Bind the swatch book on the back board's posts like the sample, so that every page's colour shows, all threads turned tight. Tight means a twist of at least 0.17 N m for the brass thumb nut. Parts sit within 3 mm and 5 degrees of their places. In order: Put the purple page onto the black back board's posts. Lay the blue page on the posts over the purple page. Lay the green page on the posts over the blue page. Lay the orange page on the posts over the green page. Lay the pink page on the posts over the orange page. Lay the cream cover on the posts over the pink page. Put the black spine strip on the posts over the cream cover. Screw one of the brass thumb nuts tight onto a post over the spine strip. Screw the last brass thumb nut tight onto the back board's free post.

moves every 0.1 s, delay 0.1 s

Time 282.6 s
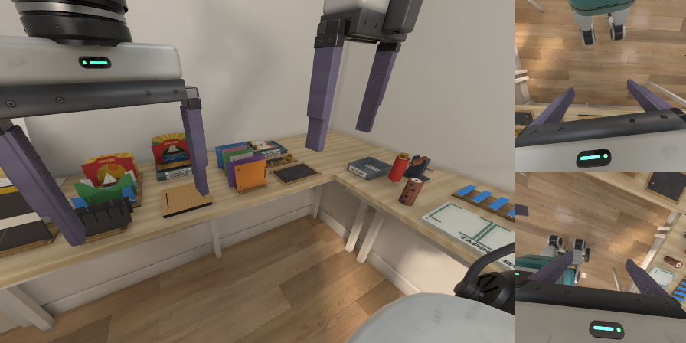C530 R539526319500600500580499560128e600483281 L471541293500600500420500439128e431488231 E462530

hold
R500498500 L500498500
R500493500e500493500 L500493500e500493500
R500485500e500485500 L500485500e500485500
R500479500e500480500 L500479500e500480500
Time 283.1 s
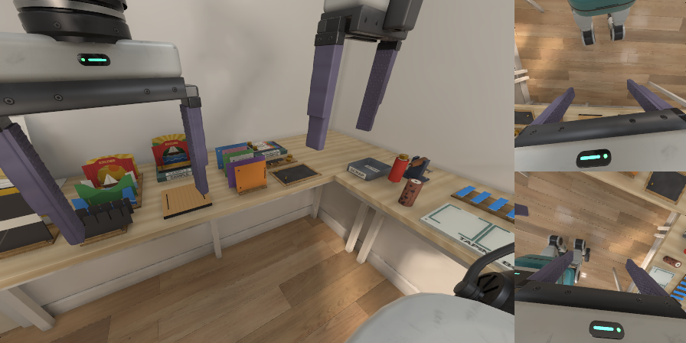C530 R539526319500600500580500560128e599484281 L471541293500600500420500440128e432489231 E462530

R500475500e499478500 L500475500e501479500
R500476500e499478500 L500476500e501478500
R500478500e499478500 L500478500e501478500
R500480500e500479500 L500479500e500479500
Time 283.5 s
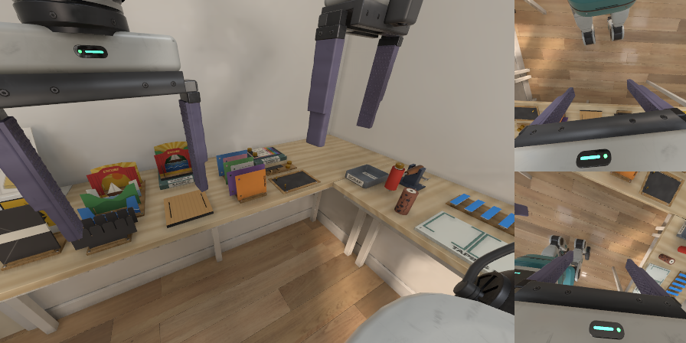C530 R539524319500600500580499560128e599484281 L471539294500600500420500439128e432489231 E462530

R500481500e500480500 L500480500e500480500
R500481500e500481500 L500481500e499481500
R500480500e500480500 L500481500e500480500
R500479500e500479500 L500480500e500479500
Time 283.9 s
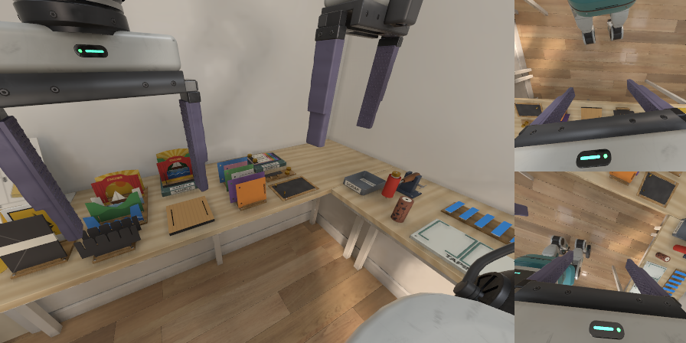C530 R539524319500600500580499560128e599484281 L471539293500600500420500439128e432489231 E462530

R500479500e500479500 L500479500e500479500
R500481500e501480500 L500481500e499480500
R500486500e502482501 L500486500e498481500
R500493500e502488501 L500493500e498487500
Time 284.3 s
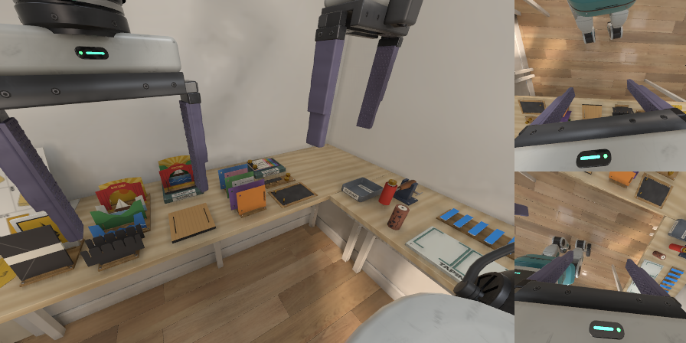C530 R539525319500600500580499560128e599484281 L471540294500600500420500440128e432489231 E462530

hold
hold
hold
hold
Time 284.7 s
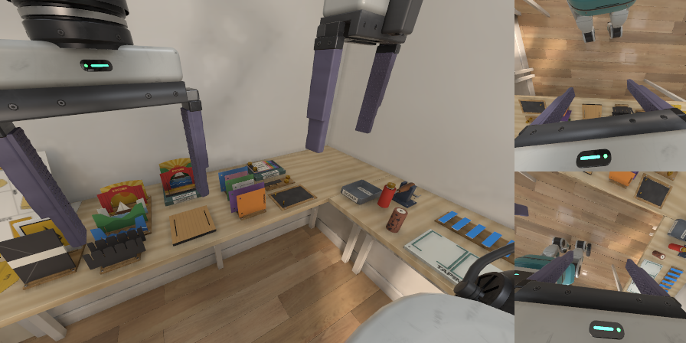C530 R539527319500600500580500560128e600483282 L471541293500600500420500439128e431488231 E462530

L500499500
B501500497
B503500490
B507500480
B510500470
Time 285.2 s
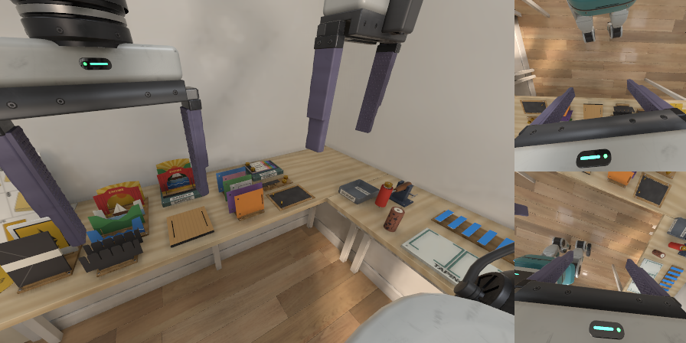C530 R539526319500600500580499560128e599484282 L471541294500600500420500440128e431488231 E462530

L500500501 B514499460
R501500500 B516499451
L501500501 B519499444
B521499437
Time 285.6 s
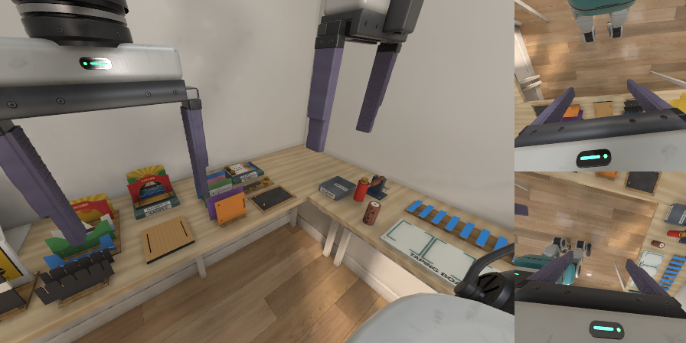C530 R540526319500600500580500560128e599484282 L471541294500600500420500439128e432488229 E462530

B523499432
B524498427
R501500500 B525498424
B526498422
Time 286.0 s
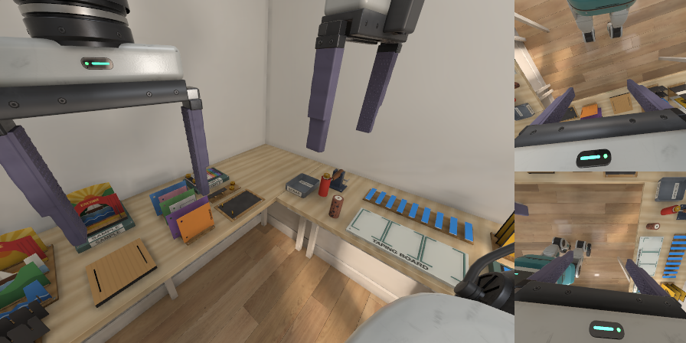C530 R540526319500600500580500560128e599484283 L472541294500600500420500440128e432488228 E462530

L501500500 B526498421
B526498422
B525498425
B524499428
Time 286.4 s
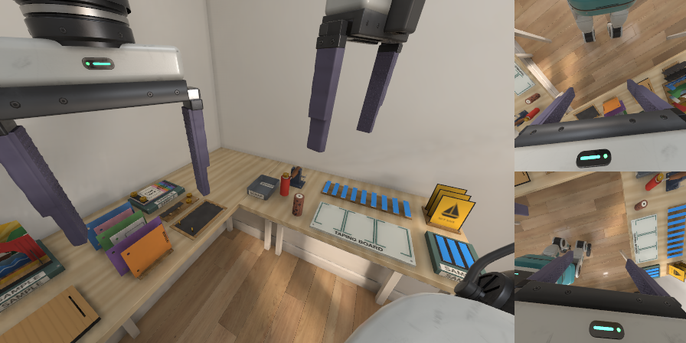C530 R540526319500600500580500560128e599484283 L472541294500600500420500439128e432488228 E462530

B522499432
B521499438
B518499445
B516499453
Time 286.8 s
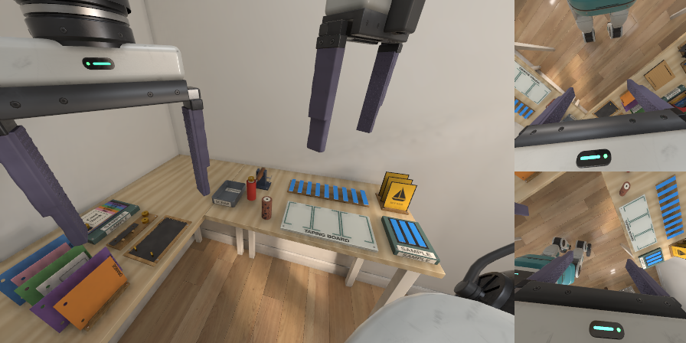C530 R540526319500600500580500560128e599484282 L472541294500600500420500440128e432488229 E462530

B513499462
R499499500 L499499499 B510500471
B506500481
B503500491
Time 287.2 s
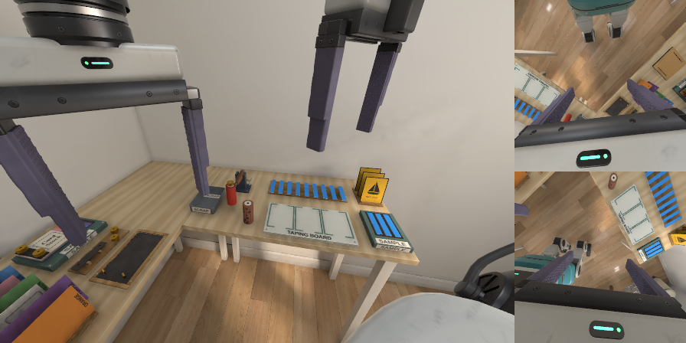C530 R540526319500600500580500560128e600484282 L471541293500600500420500439128e432488230 E462530

B504500504
R500500500 L500500500 B513500519
B525501535
R496501503 L496502502 B536502548
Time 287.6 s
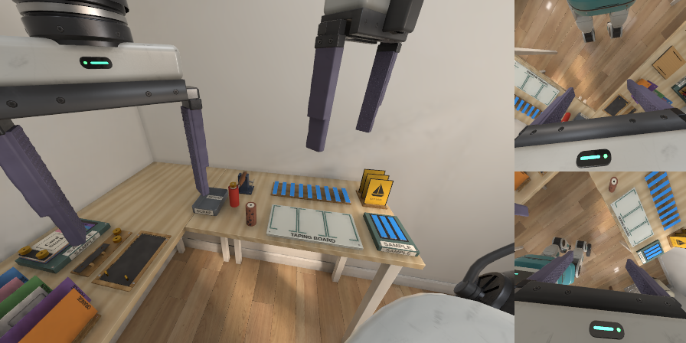C530 R539526319500600501580500560128e601484280 L471541294500600500420500440128e432488232 E462530

R496501502 B544502559
B549503565
B550503568
R499500500 B548503566
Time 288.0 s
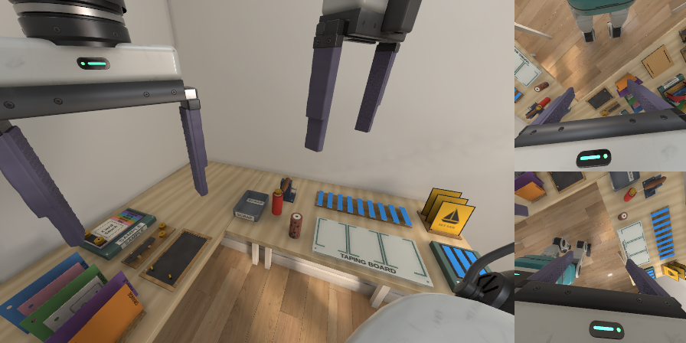C530 R539526319500600500580500560128e603483277 L471541293500600500420500439128e433488231 E462530

B544502559
B536502548
B526501535
B514501520
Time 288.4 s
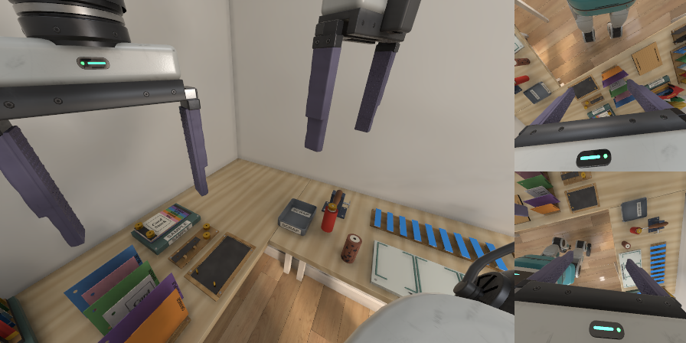C530 R539526319501600500580499560128e601483279 L471541293501600500420500439128e433488231 E462530

R503499498
L503499499
hold
hold
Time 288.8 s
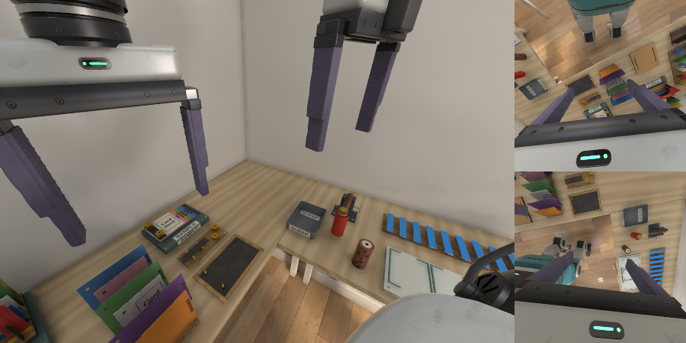C530 R539526319500600500580499560128e599483282 L471541294500600500420500440128e431488232 E462530

hold
R500500500
hold
hold
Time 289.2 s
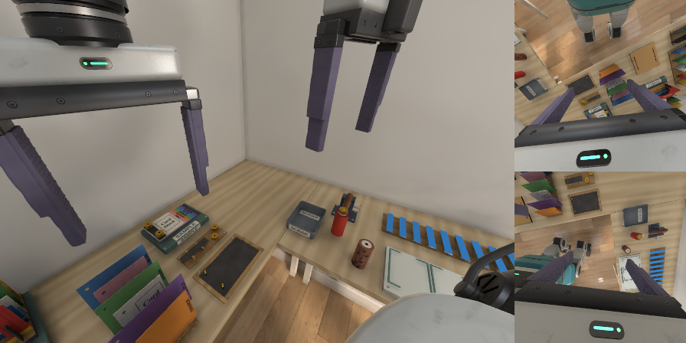C530 R539526319500600500580499560128e600483282 L471541294500600500420500440128e431488231 E462530

hold
E507505
E529520
E561542
E591562
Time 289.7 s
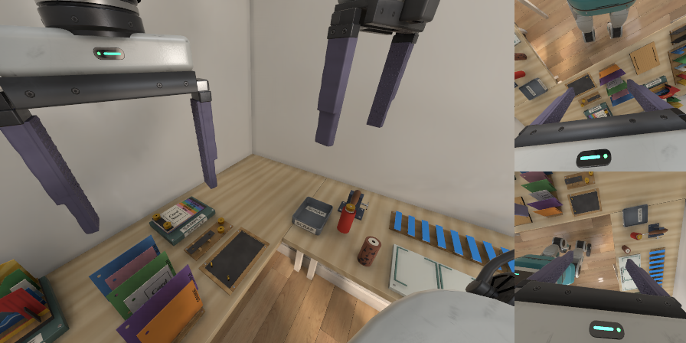C533 R545525317500600500584499555128e603482275 L476540296500600500417500445128e432487236 E466532

E607573
E603570
E580554
hold
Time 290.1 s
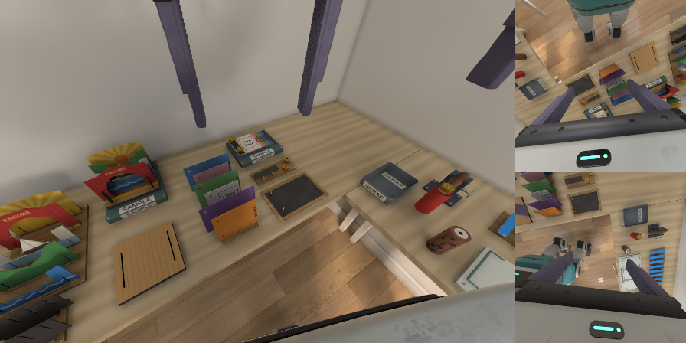C550 R580518294500600500599499514128e615476232 L508533304500600500401500485128e443480269 E491550

hold
hold
hold
hold
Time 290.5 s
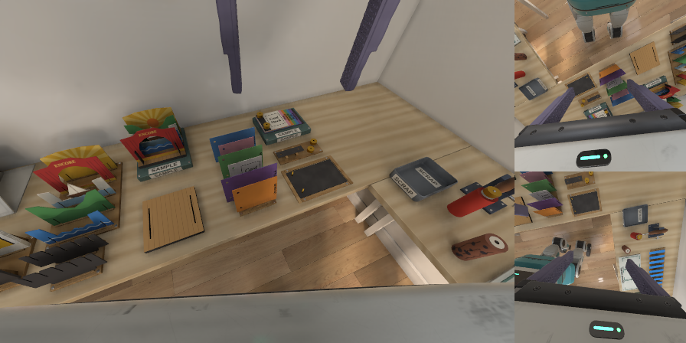C554 R587517287501600500600499503128e615474221 L517532305500600500400500496128e448478277 E498554

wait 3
R501501499
R504502498500502501500
R507503496500503503500
R510504494500504504500
R513507493500505505500e510511488
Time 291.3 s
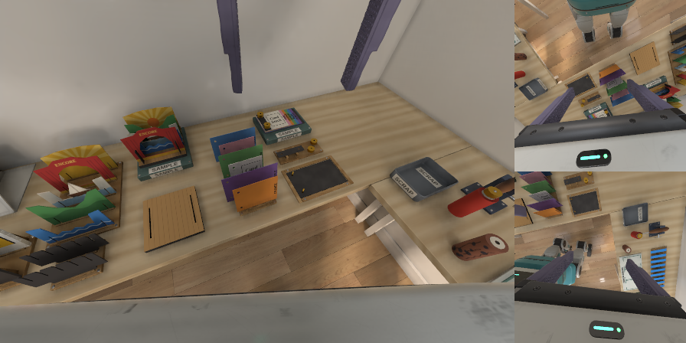C554 R589517286498600500600502501128e617476220 L517532305500600500400500496128e448478277 E498554

R514509491500505506500
R514511490500506507500
R514514490500506508500e517522487
R512518489499505509500
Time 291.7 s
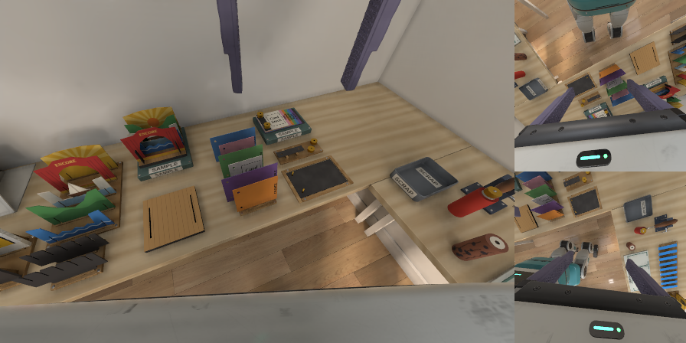C554 R595521282489599501599511492128e623483215 L517532305500600500400500496128e448478277 E498554

R509521489498505509500
R506523490497504510500
R502525492497502511500
R497527494496500511500e518537501
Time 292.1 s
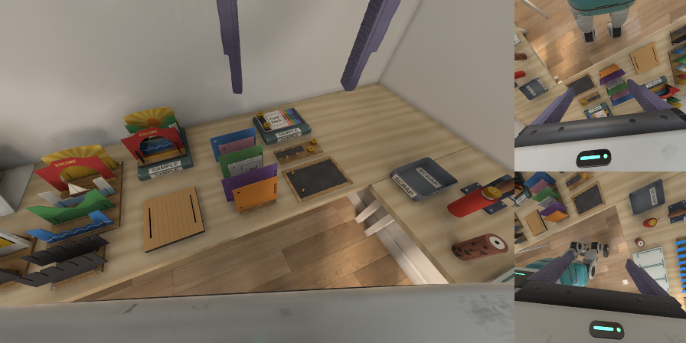C554 R599530277474597500595526485128e631496210 L517532305500600500400500496128e448478277 E498554

R492528496496499511500e517539507
R488528499495498510500e516540513
R483528503494498509500e515541521
R479529510493499508500e512538530
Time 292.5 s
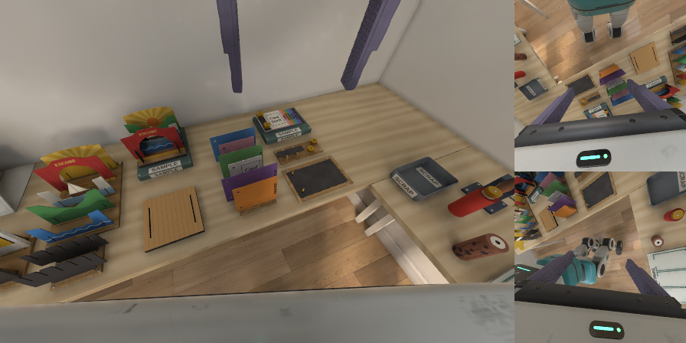C554 R596542275458590495590541484128e639513213 L517531305500600500400500496128e448478277 E498554

R476529518491503506500e509535537
R474528526489508503500e506530545
R472528534488512499500
R470528539488515496500e495519553 Le500500500
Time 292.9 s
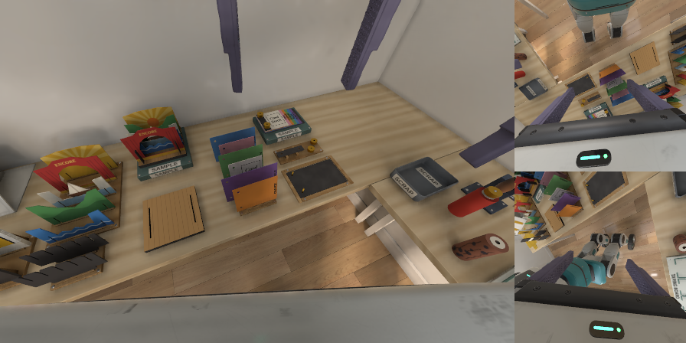C554 R585555283449585485584547473128e643529228 L517531305500600500400500496128e448478277 E498554

R469528540488517493500e491513553
R468527540489519489500e487505552
R468527537490519487500e483501549
R470525535493519486500e481496545
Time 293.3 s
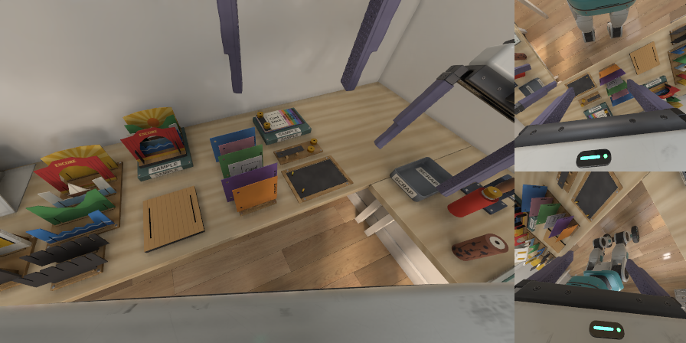C554 R572568300454586481578530445128e639535252 L517532305500600500400500496128e448478277 E498554

R473524533495518486500e479492541
R476521530498517485500e477489536 Le499499501
R479519528500516485500e477486531
R482517526502515485500e477487528
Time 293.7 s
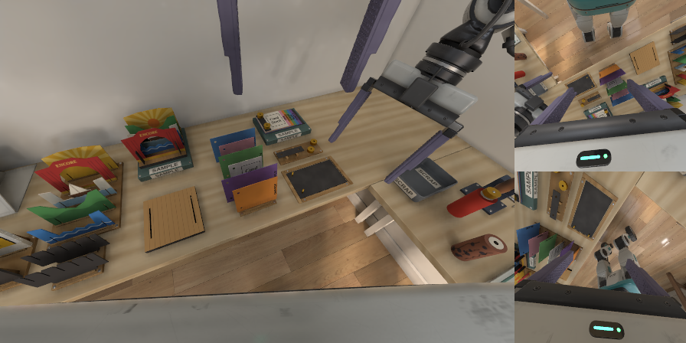C554 R559579315469593483565507424128e629533272 L517532305500600500400500496128e448478277 E498554

R486513524503514486500e477485524
R488511521505513488500e479483519
R492509519505511489500e482487515
R494506517505509491500e485490512
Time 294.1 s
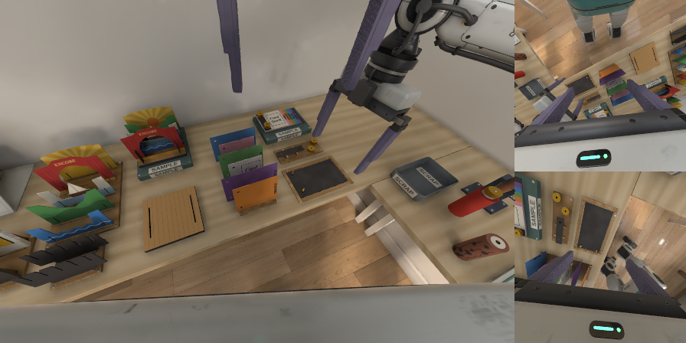C554 R553585325487599491548498412128e618525283 L517531305500600500400500496128e448478277 E498554

R496505513505507493500e487490509
R497503510504505495500e490491506
R498501508503504496500
R499500504502502498500
